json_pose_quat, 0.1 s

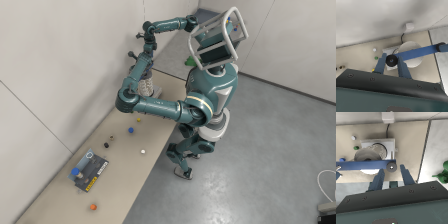R 479 -137 328, 0 0 -100, 17 -99 0, 44. L 480 40 322, 46 -22 -86, -44 -90 0, 31. Base. Camera -27 731 1085, 22 -55 -81, -90 -43 4
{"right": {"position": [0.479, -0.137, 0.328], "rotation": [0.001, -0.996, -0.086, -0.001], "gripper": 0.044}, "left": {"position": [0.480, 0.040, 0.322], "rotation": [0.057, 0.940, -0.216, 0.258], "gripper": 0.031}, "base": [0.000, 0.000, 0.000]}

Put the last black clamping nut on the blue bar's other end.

{"left": {"position": [0.481, 0.039, 0.318], "rotation": [0.056, 0.940, -0.216, 0.259], "gripper": 0.000}}
